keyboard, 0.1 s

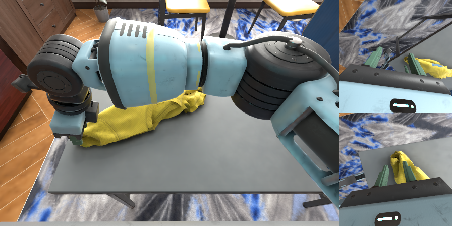R -223 362 200, -30 95 -2, -7 0 100, 38. L -401 219 229, 0 100 -1, 76 1 65, 70. Base. Head 0 54. Camera 418, 0 81 58, 100 0 0

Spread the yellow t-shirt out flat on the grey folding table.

R> z7
